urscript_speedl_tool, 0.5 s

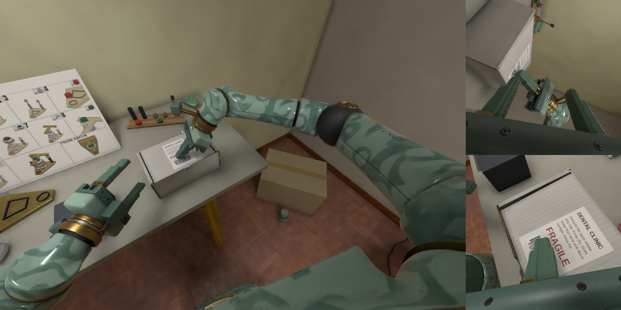R -166 415 359, -63 75 -23, -34 0 94, 0. L -244 351 234, 20 15 97, -11 -98 17, 70. Base. Camera 520, 0 76 65, 100 0 0

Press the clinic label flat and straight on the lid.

speedl(in_tool([0.003, -0.010, -0.029, 0.00, 0.00, 0.01]), a=5) # right
rq_move(223) # right
speedl(in_tool([0.001, 0.001, -0.001, 0.00, 0.00, 0.00]), a=5) # left
rq_move(92) # left
set_base([0.000, 0.000, 0.000])
